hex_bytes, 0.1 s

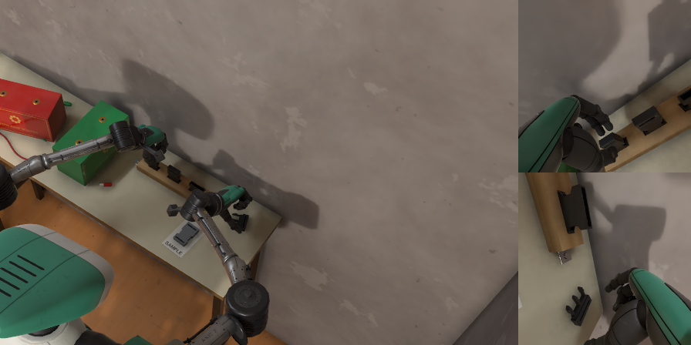R 100 1607 975, 60 79 -13, 22 -1 98, 54, tips 15 0 125, 15 93 125, 6 43 74, -10 40 66, -21 39 60. L -152 1583 1137, 0 100 0, -52 0 -85, 23, tips 15 -28 125, 24 -65 126, 6 -66 126, -10 -40 66, -22 -39 60. Camera 2455, 7 82 57, 100 -9 0

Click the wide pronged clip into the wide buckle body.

8568068428008008007D77FE83A8017FF7BE8008008008008008008008008008007F7804808800800800DA77FE7B3800801855801801850801800800800800800800
